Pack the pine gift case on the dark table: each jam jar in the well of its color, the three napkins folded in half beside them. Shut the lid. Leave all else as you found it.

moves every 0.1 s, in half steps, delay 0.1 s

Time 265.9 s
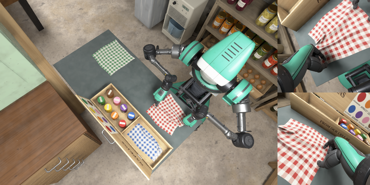C568 R550810356510599490428501430034t515513625i515580626m506544574r490540566l478539560e530792452 L597813329527590533569458559001t515465624i516441626m506457574r490460566l478461559e673783286

hold
L502500502
L506500506
L509502513
L511502515
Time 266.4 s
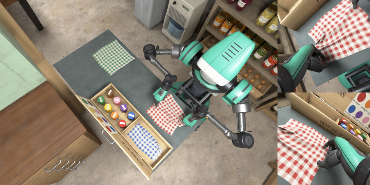C568 R550810356510599490428501430034t515513625i515580626m506544574r490540566l478539560e530792452 L598814329527590533569458559001t515465624i516441626m506457574r490460566l478461559e673783286

L511502515
L511502515
L511502515
L511502515
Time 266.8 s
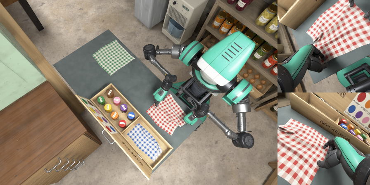C568 R550810356510599490428501430034t515513625i515580626m506544574r490540566l478539560e530792452 L600814332527591533569458559001t515465624i516441626m506457574r490460566l478461559e673783286

L513502517
L513502517
L513502517
L513502517
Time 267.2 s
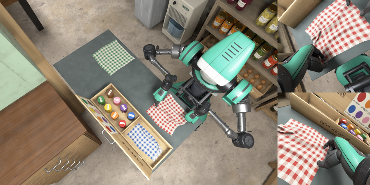C568 R550810356510599490428501430034t515513625i515580626m506544574r490540566l478539560e530792452 L602814335527591533569458559001t515465624i516442625m506457574r490460566l478461559e673784286

L511502515
L507502511
hold
hold
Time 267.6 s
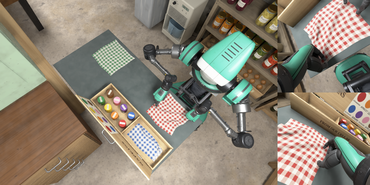C568 R550810356510599490428501430034t515513625i515580626m506544574r490540566l478539560e530792452 L604814338527591533569458559001t515465624i516442625m506457574r490460566l478461559e673784286

hold
L506502504
L512502507
L514502507
